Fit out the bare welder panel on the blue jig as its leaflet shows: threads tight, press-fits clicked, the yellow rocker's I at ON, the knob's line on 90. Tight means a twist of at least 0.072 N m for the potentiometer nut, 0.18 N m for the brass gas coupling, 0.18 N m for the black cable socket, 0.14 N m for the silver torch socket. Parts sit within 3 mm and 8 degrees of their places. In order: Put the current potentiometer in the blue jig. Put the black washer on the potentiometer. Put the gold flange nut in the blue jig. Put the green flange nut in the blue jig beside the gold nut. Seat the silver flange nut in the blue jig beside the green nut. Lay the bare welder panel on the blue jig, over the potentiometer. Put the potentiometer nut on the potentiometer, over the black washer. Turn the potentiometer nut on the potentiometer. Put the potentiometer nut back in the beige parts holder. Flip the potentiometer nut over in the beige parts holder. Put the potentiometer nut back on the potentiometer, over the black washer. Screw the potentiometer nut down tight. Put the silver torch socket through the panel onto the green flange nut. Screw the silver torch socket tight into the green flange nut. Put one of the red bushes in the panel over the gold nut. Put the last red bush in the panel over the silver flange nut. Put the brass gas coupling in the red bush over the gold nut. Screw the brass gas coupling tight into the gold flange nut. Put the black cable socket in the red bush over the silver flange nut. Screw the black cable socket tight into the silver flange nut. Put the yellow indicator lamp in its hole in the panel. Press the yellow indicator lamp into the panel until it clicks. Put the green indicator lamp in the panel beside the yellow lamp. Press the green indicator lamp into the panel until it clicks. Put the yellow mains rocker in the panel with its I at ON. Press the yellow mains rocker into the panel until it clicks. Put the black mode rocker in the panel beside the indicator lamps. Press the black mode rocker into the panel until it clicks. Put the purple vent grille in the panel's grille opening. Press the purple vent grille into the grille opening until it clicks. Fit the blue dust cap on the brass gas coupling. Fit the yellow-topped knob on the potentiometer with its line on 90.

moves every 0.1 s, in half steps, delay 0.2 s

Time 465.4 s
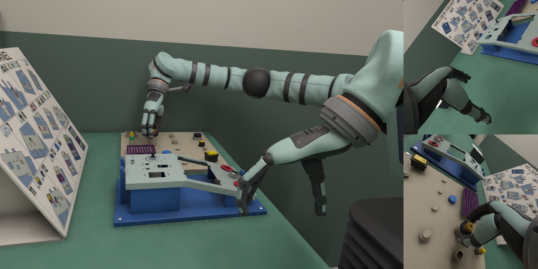C517 R470565454500600500473500404037t513515604i520565605m505565605e547527478 L529549333500600500600500498081t513510603i517412605m503412605e582498263

Rt500501500i500501500m500501500
Rt501507498i500499499m500498498
Rt502515495i499496498m500495497
Rt502517495i499493498m500492497
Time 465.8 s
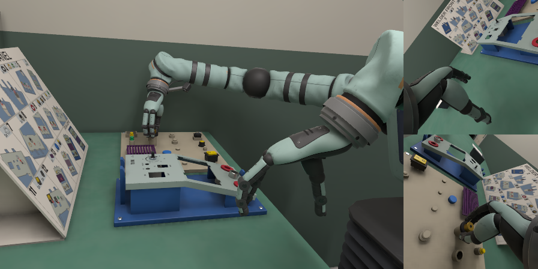C517 R470565454500600500473500404026t512520605i520558605m505559606e547527478 L529549333500600500600500498081t513510603i517412605m503412605e582498263

R504494497t501518495i499491498m500490497
R504488497t501517495
R504482497
R504476499
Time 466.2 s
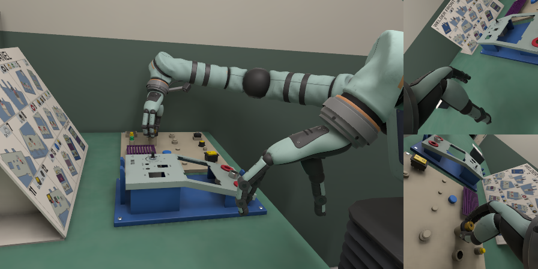C517 R470565454500600500473500404023t513522604i520557605m506558605e547527478 L529549333500600500600500498081t513510603i517412605m503412605e582498263

R504472499
R504466497
R507462493500498500500
R525472474500484502500
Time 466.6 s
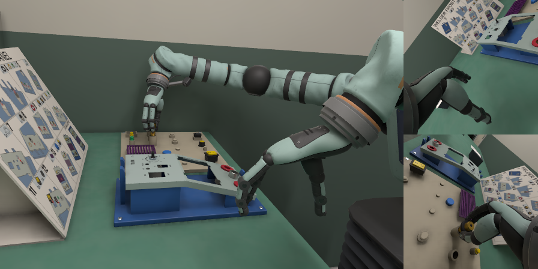C517 R470561454500600500473500404023t513522604i520557605m506558605e546526478 L529549333500600500600500498081t513510603i517412605m503412605e582498263

R541484453503470505500
R548490443503464505500
R549490441503462505500
R549490441503462505500
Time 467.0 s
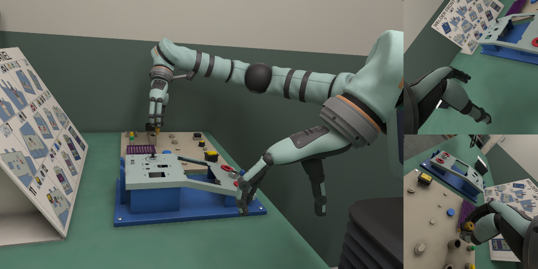C517 R476556447497600502487501401023t513522604i520557605m506558605e548524480 L529549333500600500600500498081t513510603i517412605m503412605e582498263

R550492443503462504500
R550492443503462504500
R549490441503462505500
R549490441503462505500
